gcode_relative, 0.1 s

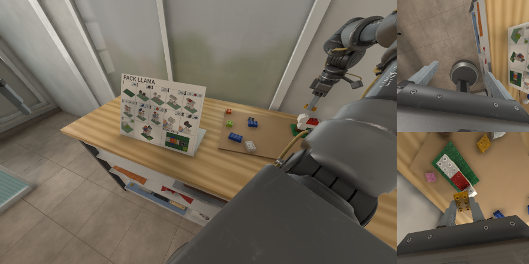R 197 -802 154, 0 0 -100, -9 100 0, 31. L 608 169 302, 0 0 -100, 0 -100 0, 110. Base. Head -39 43. Camera 114 -53 487, 57 -46 -68, -63 -78 0

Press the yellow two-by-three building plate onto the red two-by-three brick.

T1 G91 G1 X-5.7 Y-0.3 Z0.3 A-0.4 B0.2 C3.8 S0.0
